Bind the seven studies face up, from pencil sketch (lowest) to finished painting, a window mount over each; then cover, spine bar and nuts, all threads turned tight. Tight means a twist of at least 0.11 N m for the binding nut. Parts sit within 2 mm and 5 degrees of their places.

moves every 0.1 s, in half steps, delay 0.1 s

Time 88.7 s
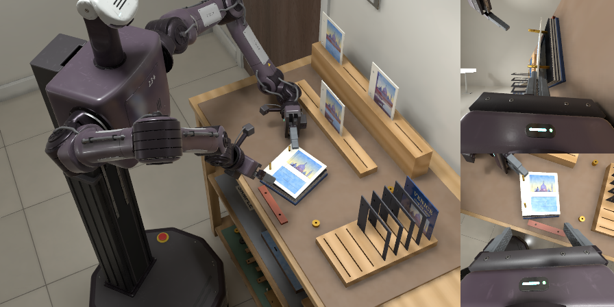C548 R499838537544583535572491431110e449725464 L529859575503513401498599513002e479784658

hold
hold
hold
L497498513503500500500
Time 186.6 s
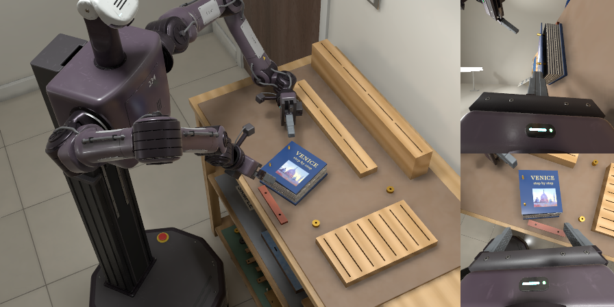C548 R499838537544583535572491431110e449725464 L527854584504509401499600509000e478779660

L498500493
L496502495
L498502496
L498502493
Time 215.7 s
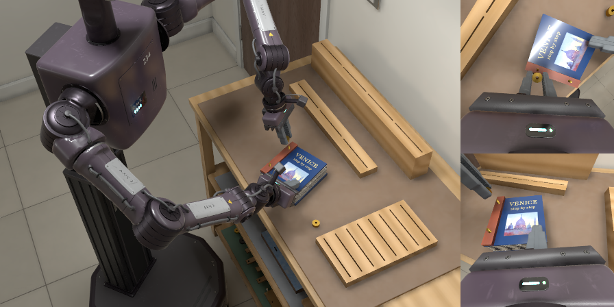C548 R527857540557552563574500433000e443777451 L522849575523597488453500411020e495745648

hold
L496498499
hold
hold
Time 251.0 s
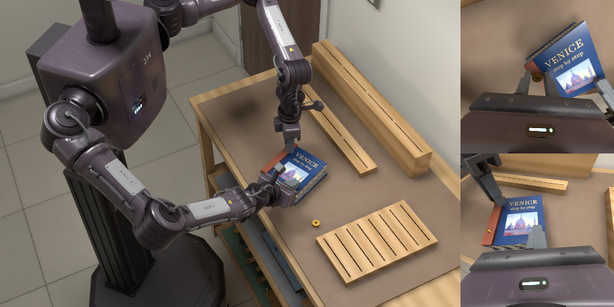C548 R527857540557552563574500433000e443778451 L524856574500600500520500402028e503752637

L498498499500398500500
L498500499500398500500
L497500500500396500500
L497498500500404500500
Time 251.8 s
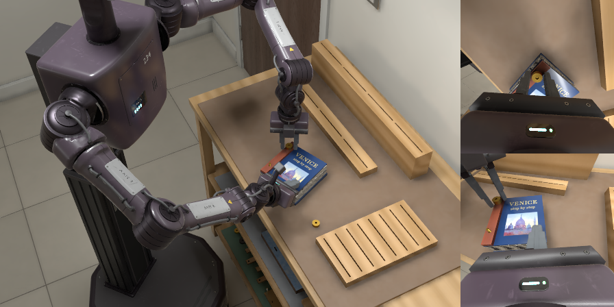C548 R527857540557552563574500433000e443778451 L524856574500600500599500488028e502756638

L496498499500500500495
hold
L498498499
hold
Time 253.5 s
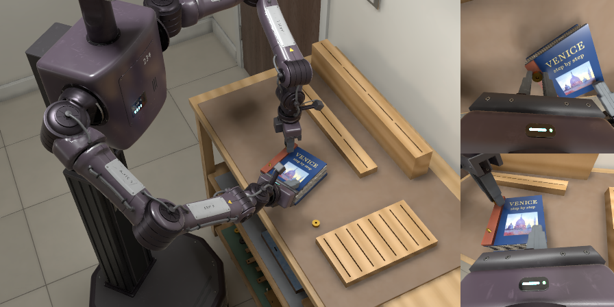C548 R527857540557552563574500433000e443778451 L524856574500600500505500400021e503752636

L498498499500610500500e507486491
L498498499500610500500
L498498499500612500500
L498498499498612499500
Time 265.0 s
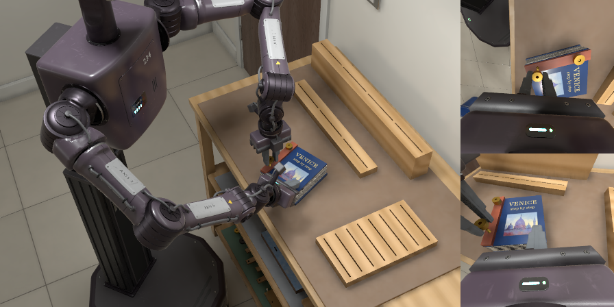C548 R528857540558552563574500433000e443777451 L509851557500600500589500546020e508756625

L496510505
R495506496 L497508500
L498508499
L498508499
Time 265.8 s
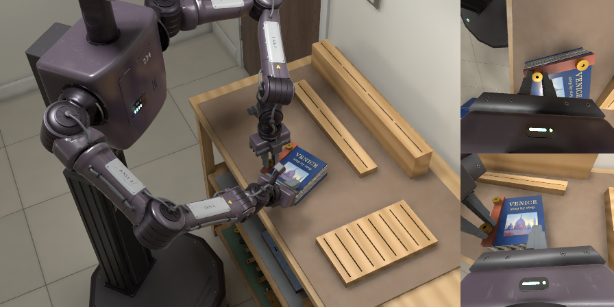C548 R527857540558552563574500433000e443777451 L509855558500600500589500545020e508757625

L497502500
L497504500500506500500
L496502499500544500500
L496502499500586500500
L496502499500604500500e507484491
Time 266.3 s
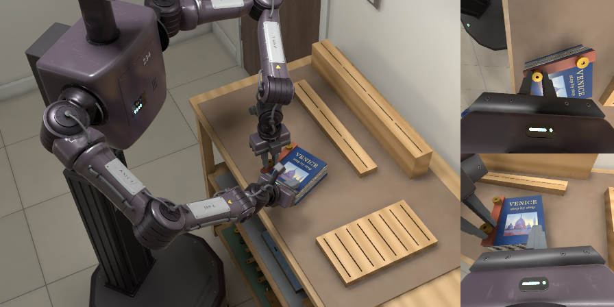C548 R527857540558552563574500433000e443777451 L509855558500600500594500533020e508757625

L496502499500606500500
L496502499500606500500
L496502499500606500500
L494502501500608500500e506484489
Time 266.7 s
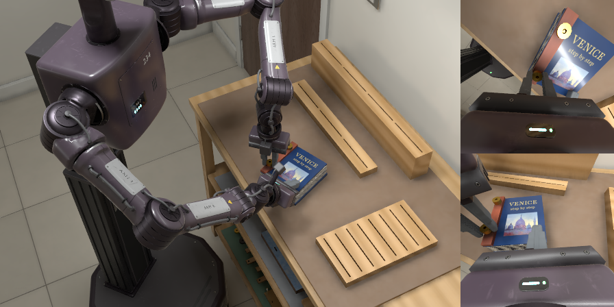C548 R527857540558552563574500433000e443778451 L509855558500600500594500465020e509754624

L494502501500608500500
L496502502500608500500
L496502502499606502500
L496502502500606500500e505486491
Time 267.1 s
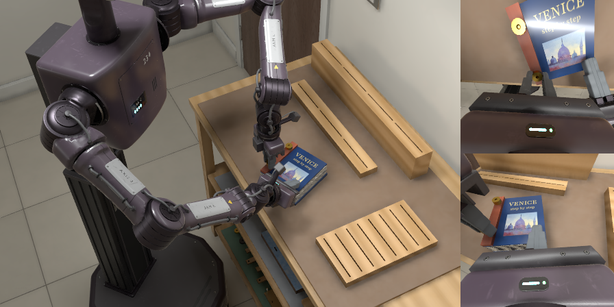C548 R527857540558552563574500433000e443777451 L508855558500600500530500405020e510751623

L497502500500608500500
L497502500500608500500
L497502500500606500500e504484485
L497502500500606500500
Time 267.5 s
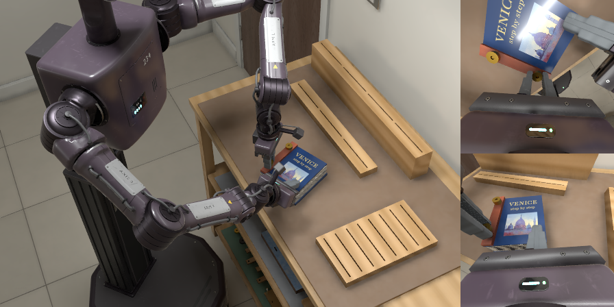C548 R527857540558552563574500433000e443778451 L508855558500600500461500408020e511748621

L497502500500606500500
Re500504503 L497502500500606500500e502498494
L497502500500606500500
Re500504503 L497502500500606500500e501506498
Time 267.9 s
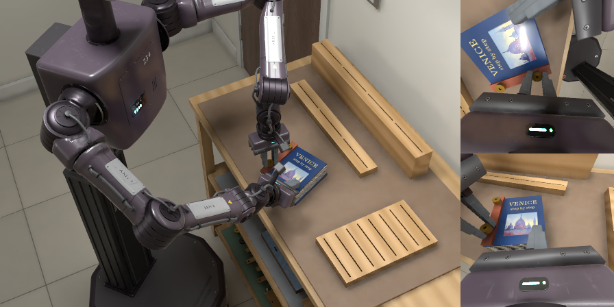C548 R527857540558552563574500433000e443778451 L509855558501600500404501474020e511745620

L497502500502606501500
Re500504503 L497502500500606500500e502500494
Re505496504 L497502500500606500500e501508498
L498502499502606501500
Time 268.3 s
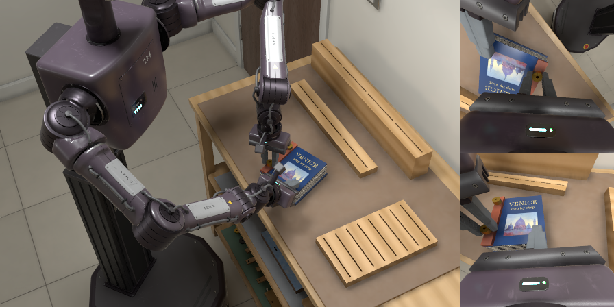C548 R527857540558552563574500433000e443778451 L509855558500600500414501551020e511744620

L498502499500600500500
L497502500500562500500
L497502500502522501500
hold
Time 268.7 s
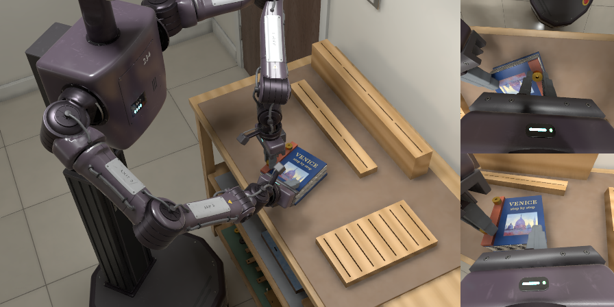C548 R527857540558552563574500433000e443777451 L509855558500600500464500593020e511744619

L497502500500500500500
L497502500500500500510
L497502500500500500508
hold
hold
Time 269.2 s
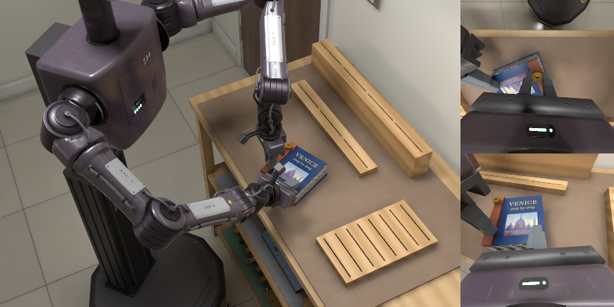C548 R527857540558552563574500433000e443777451 L509855558500600500466500594020e511743619

hold
hold
L498500499500492500500
L498498499500452500500
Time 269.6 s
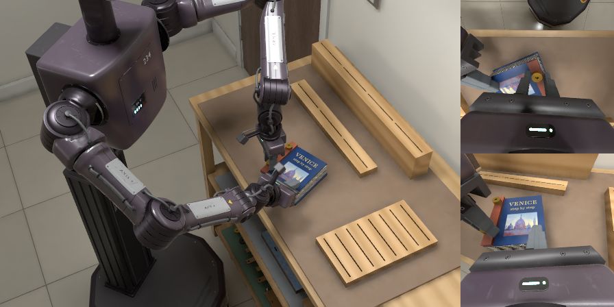C548 R527857540558552563574500433000e443777451 L509856558500600500465500594028e512744619

L497498500500410500500
L497498500501392498500
L497498500500390500500
L498498499500390500500e498514506
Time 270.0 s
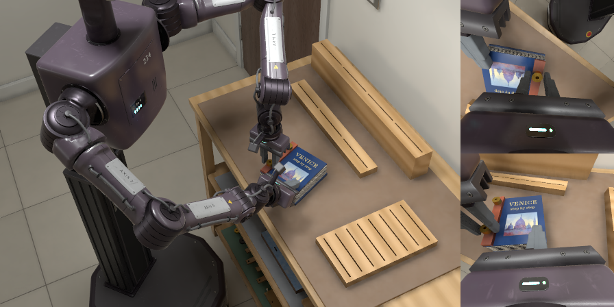C548 R527857540558552563574500433000e443777451 L509856558500600500415500553028e511747621

L498498499500388500500
L497498498500388500500
L497500500500390500500
L497500500501390498500
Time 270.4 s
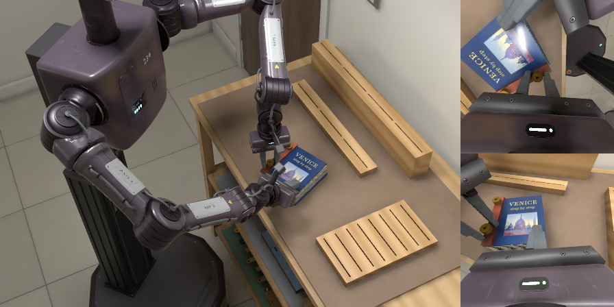C548 R527857540558552563574500433000e443777451 L509856558500600500404500471028e510751623

L498498499501388498500e500512497
L498498499500388500500
L497498498500390500500
L497498500500390500500
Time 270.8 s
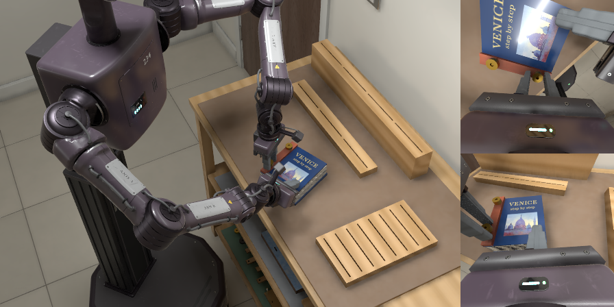C548 R527857540558552563574500433000e443778451 L509855558500600500458500409028e509754624

L498498499500390500500e498510503
L498500499500388500500
L498498499500388500500
L497498500500388500500
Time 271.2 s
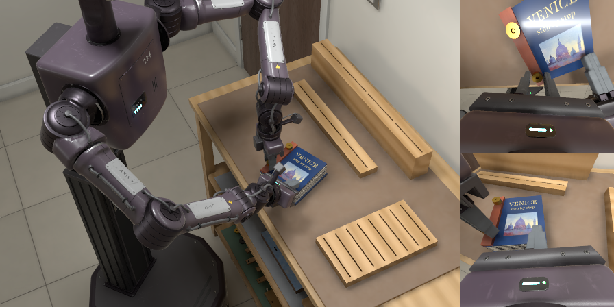C548 R527857540558552563574500433000e443777451 L509856558500600500540500408028e508757625

L497498500500390500500e498510496
L497500500502390501500
L498498499500388500500
L498498499501388498500
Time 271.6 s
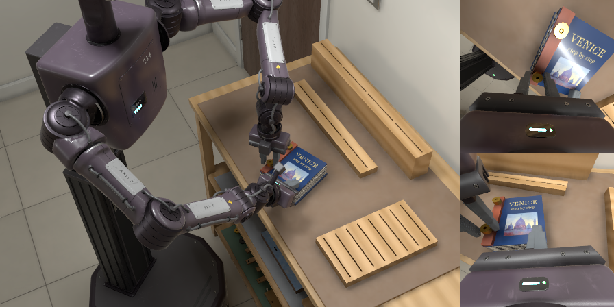C548 R527857540558552563574500433000e443777451 L509855558500600500591500459028e507760627

L497498500500390500500
L497500498500390500500e498508499
L497500500500390500500e503496492
L498498499500388500500e505492494
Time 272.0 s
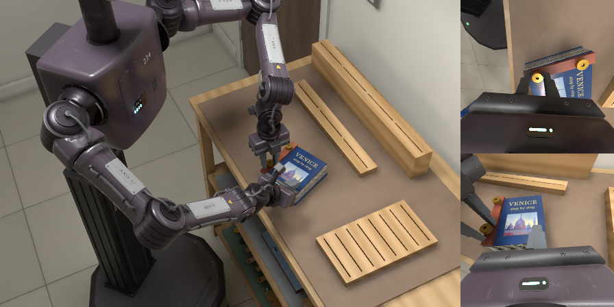C548 R527857540558552563574500433000e443777451 L509855558500600500586500551028e506763627

L498498499500396500500
L497498498500436500500
L497498500500478500500
hold
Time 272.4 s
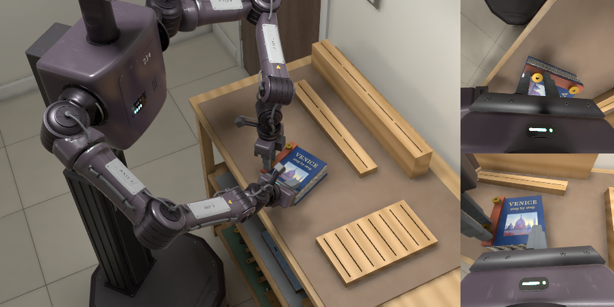C548 R527857540558552563574500433000e443777451 L508855558500600500542500591028e506762627

hold
L498498499500500500495
hold
hold
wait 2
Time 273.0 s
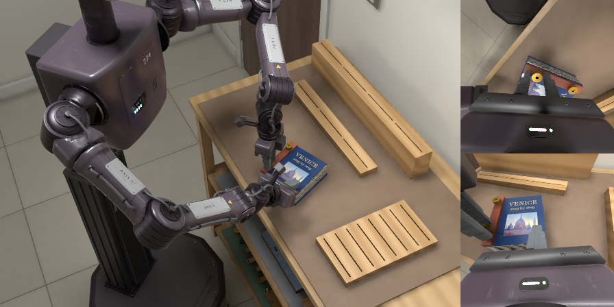C548 R527857540558552563574500433000e443777451 L509855558500600500542500591023e506762627

L498500499500500500495
hold
L498500499500500500495
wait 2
L497500500500508500500
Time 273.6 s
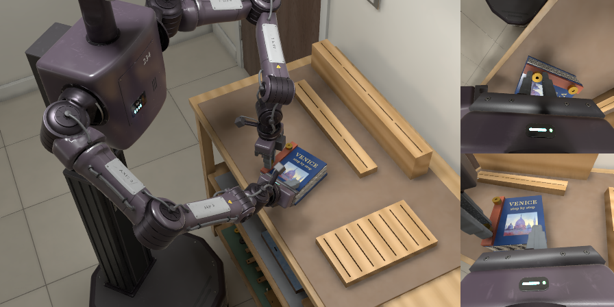C548 R527857540558552563574500433000e443777451 L509855558500600500542500591020e506762627

L497500500500548500500
L497500500500588500500
L498500499500606500500e507486491
L498500499500610500500
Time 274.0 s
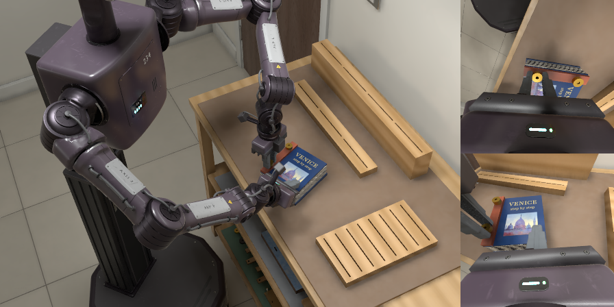C548 R527857540558552563574500433000e443777451 L509855558500600500570500571020e506762627

L498500499500612500500
L497500498500612500500
L496500499500610500500e507484491
L496500499500610500500
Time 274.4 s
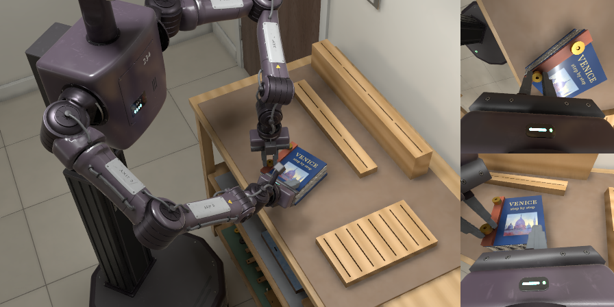C548 R527857540558552563574500433000e443777451 L509855558500600500600500495020e507759626

L496500499500612500500
L496500499500610500500
L496500499500610500500e506488489
L496500499500612500500
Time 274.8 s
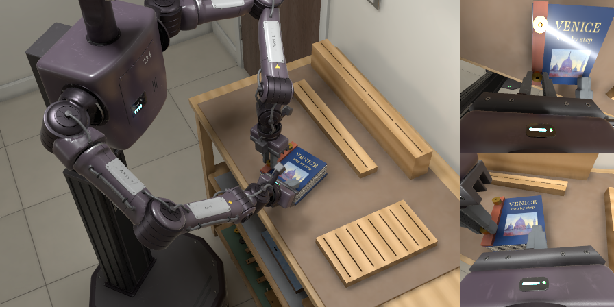C548 R527857540558552563574500433000e443777451 L509855558500600500563500422020e508756625

L496500499500612500500
L496500499500610500500e506484489
L496500499500610500500
L496500499500612500500
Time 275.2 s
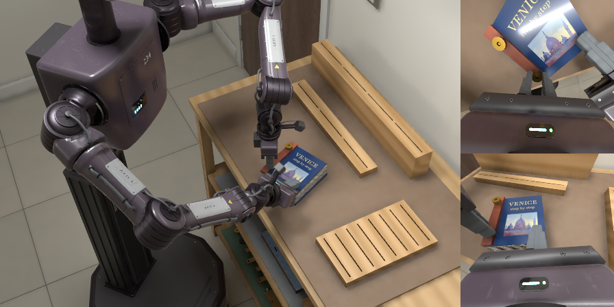C548 R527857540558552563574500433000e443777451 L509855558500600500494500400020e509752623

L496500499500612500500
L496500499500610500500e507480485
L497500500500610500500
L497500500500612500500
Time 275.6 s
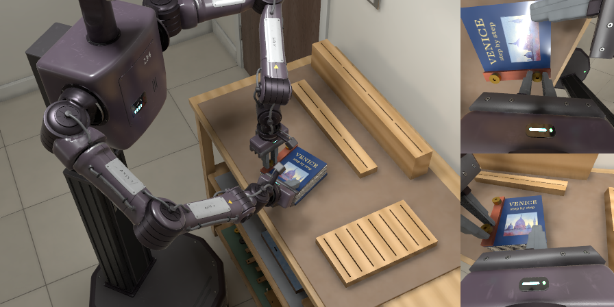C548 R527857540558552563574500433000e443777451 L509855558500600500416500446020e510749622

L497500500500612500500
L497500500500610500500
L497500500500610500500
L497500500500610500500e503494492
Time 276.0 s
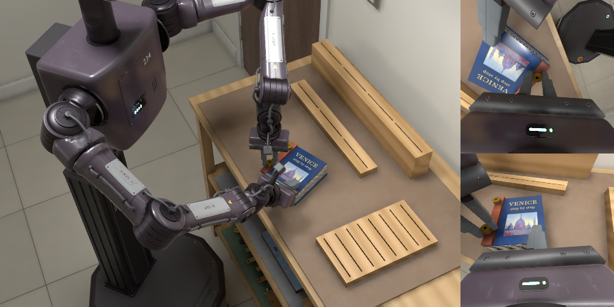C548 R527857540558552563574500433000e443777451 L509855558500600500404500528020e511745620

L497500500500610500500
L497500500500604500500
L497500500500566500500
hold
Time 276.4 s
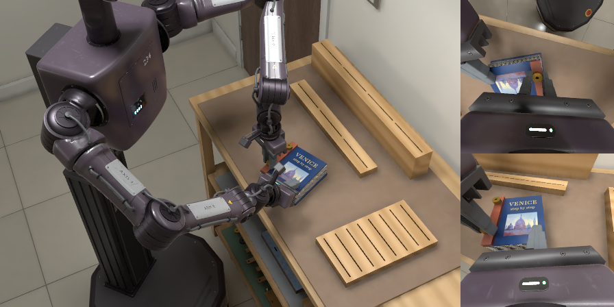C548 R527857540558552563574500433000e443778451 L509855558500600500455500589020e512743618

hold
hold
L497500500500500500510
L497500500500500500508
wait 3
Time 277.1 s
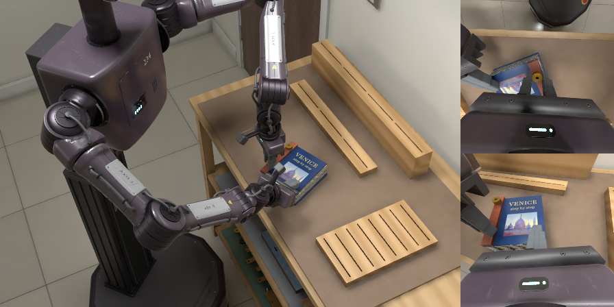C548 R527857540558552563574500433000e443778451 L509855558500600500464500593020e512743618

hold
L498498499500474500500
L498498499500430500500
L498498499500400500500
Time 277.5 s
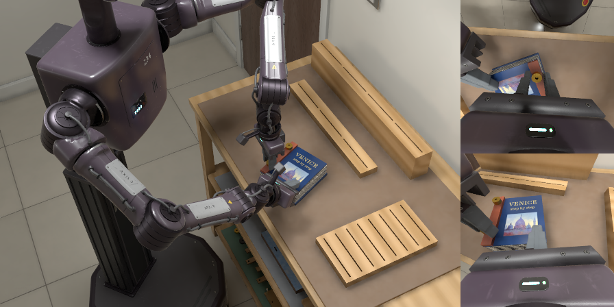C548 R527857540558552563574500433000e443778451 L508855558500600500456500590028e512743618

L500500500500390500500
L500500500500388500500
L498498499500390500500e498514503
L498498499501390498500
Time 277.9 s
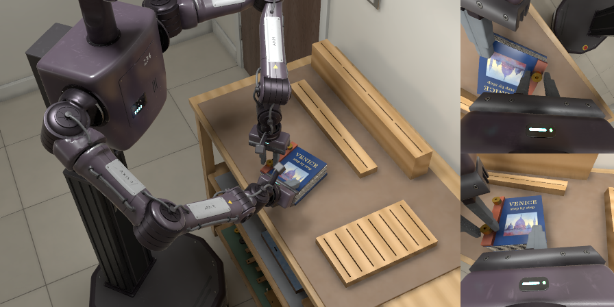C548 R527857540558552563574500433000e443778451 L509856558500600500405500531028e511748622

L497500500501388498500
L497500500500388500500
L498498499500390500500
L498498499500390500500e499510502
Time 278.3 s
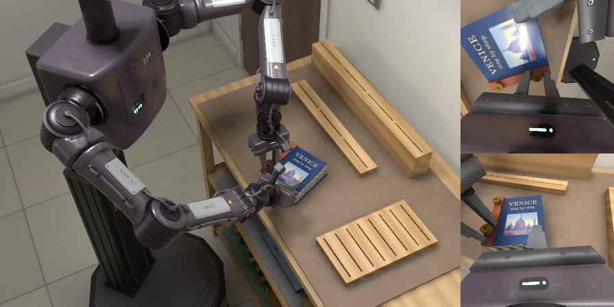C548 R527857540558552563574500433000e443777452 L509856558500600500414500449028e510751623

L498498499500390500500
L498498499500390500500
L497500500500388500500
L497500500500388500500
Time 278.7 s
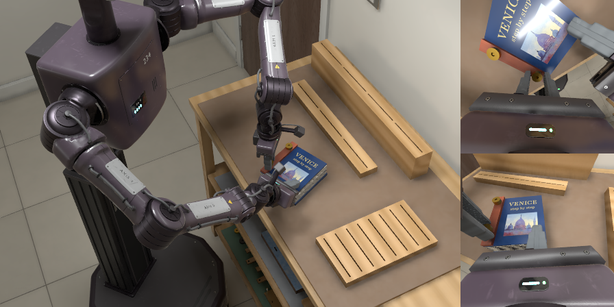C548 R527857540558552563574500433000e443777451 L509855558500600500480500402028e509754624

L498498499500390500500e498510499
L498498499500390500500
L498498499500388500500
L497500500502388501500
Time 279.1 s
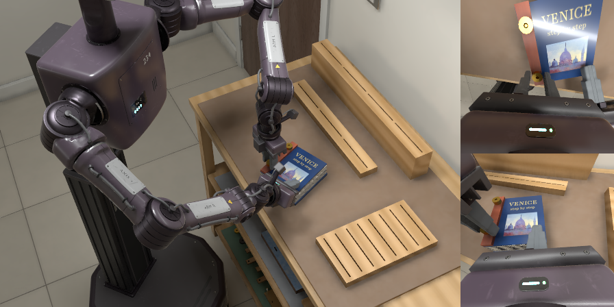C548 R527857540558552563574500433000e443777451 L509855558500600500560500420028e508757626

L497500500502390501500
L498500499501390498500e500510497
L498498499501388498500
L497498500500388500500
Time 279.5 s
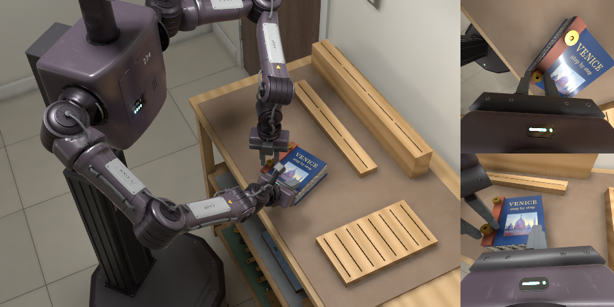C548 R527857540558552563574500433000e443777451 L509856558500600500600500492028e507761626

L497498500500390500500
L498500499500390500500e498508499
L498500499500388500500
L498498499500414500500
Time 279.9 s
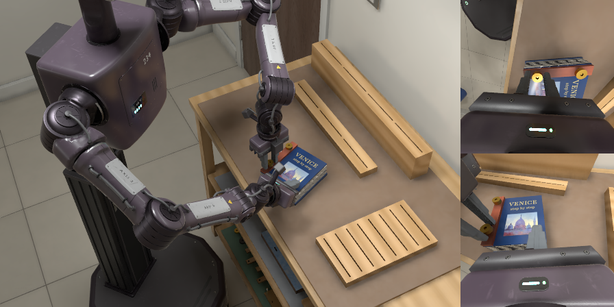C548 R527857540558552563574500433000e443777451 L509855558500600500572500569028e506763627

L497498500500460500500
L497498500500490500500
hold
hold
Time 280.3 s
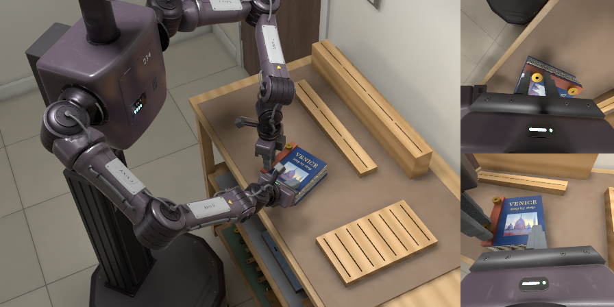C548 R527857540558552563574500433000e443777451 L509855558500600500540500592028e505764628

L498500499500502500495
hold
L497498498500500500500
hold
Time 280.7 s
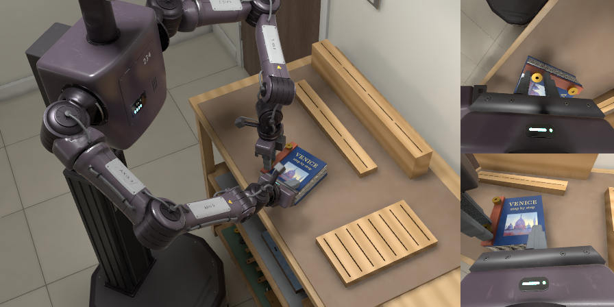C548 R527857540558552563574500433000e443777451 L509856558500600500540500592028e505764628

hold
L497500500500500500495
hold
L498500499500500500495
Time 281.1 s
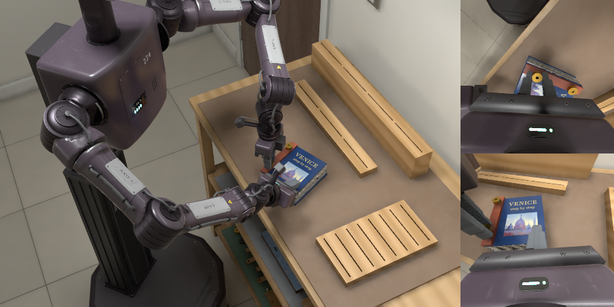C548 R527857540558552563574500433000e443777451 L509855558500600500540500592020e505764628

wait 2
L498500499500526500500
L498500499500570500500
L498500499500600500500e508486493
L498500499500610500500
